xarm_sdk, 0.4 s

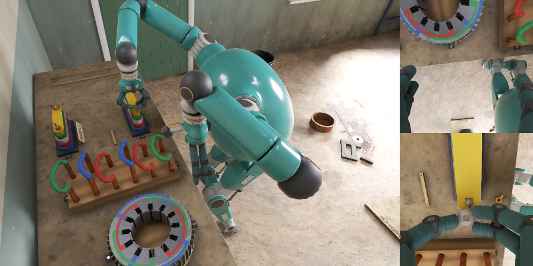R 413 -61 140, 0 0 -100, -98 -17 0, 15, tips 0 -18 130, 12 14 130, -12 14 131. L 269 357 271, 0 0 -100, 0 -100 0, 126, tips 0 75 145, 12 -74 147, -12 -74 147. Base. Camera 391 832 846, -20 -69 -70, -97 25 3
right.set_servo_cartesian([413.2, -61.3, 140.1, -179.7, 0.0, -80.0])
right.set_gripper_position(102)
right.move_thumb(0.0, -18.0, 129.7)
right.move_index(11.5, 14.4, 130.3)
right.move_middle(-11.5, 14.0, 130.6)
left.set_servo_cartesian([268.8, 357.1, 271.1, 180.0, 0.0, 0.0])
left.set_gripper_position(850)
left.move_thumb(0.0, 75.1, 145.4)
left.move_index(11.5, -74.1, 146.5)
left.move_middle(-11.5, -74.1, 146.5)
base.move(0.0, 0.0, 0.0)

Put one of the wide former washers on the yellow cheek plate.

right.set_servo_cartesian([410.3, -72.5, 135.8, -179.0, -0.2, -80.0])
right.set_gripper_position(2)
right.move_thumb(0.0, -15.6, 127.9)
right.move_index(11.5, 11.9, 129.3)
right.move_middle(-11.5, 11.4, 129.5)
left.set_servo_cartesian([268.7, 356.9, 271.1, 180.0, 0.0, 0.0])
